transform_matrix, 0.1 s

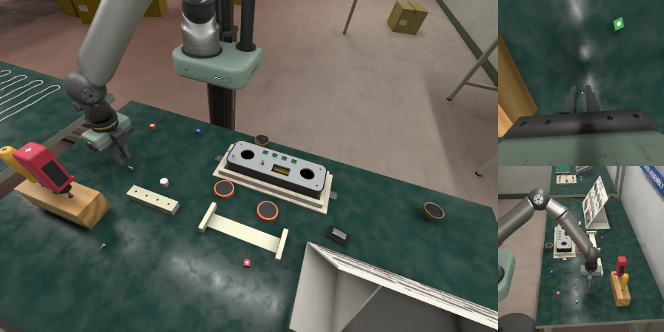R 577 11 37, 0 0 -100, -99 10 0, 16. Base. Camera 888 486 550, -63 -18 -76, -34 94 6
matrix: -0.103 -0.995 -0.001 0.577 -0.995 0.103 -0.001 0.011 0.001 0.001 -1.000 0.037; gripper: 0.016
base: 0.000 0.000 0.000

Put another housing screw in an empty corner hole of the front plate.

matrix: -0.129 -0.992 -0.009 0.577 -0.990 0.129 -0.056 0.018 0.056 0.002 -0.998 0.032; gripper: 0.022
